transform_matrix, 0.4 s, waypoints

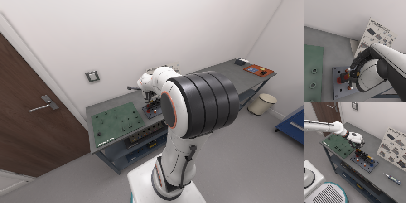R 564 -137 164, -1 0 -100, 83 -56 -1, 30, tips 21 40 177, 34 92 178, 9 92 178, -14 57 94, -31 55 84. Base. Head -28 45. Camera 13 117 745, 63 -34 -70, -47 -88 0
matrix: 0.560 0.828 -0.014 0.564 0.828 -0.560 -0.003 -0.137 -0.010 -0.010 -1.000 0.164; gripper: 0.030; thumb: 0.021 0.040 0.177; index: 0.034 0.092 0.178; middle: 0.009 0.092 0.178; ring: -0.014 0.057 0.094; little: -0.031 0.055 0.084
base: 0.000 0.000 0.000
head: -0.493 0.778

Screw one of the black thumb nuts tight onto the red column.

matrix: 0.105 0.994 -0.008 0.564 0.994 -0.105 0.007 -0.140 0.006 -0.008 -1.000 0.165; little: -0.030 0.055 0.085
head: -0.492 0.778
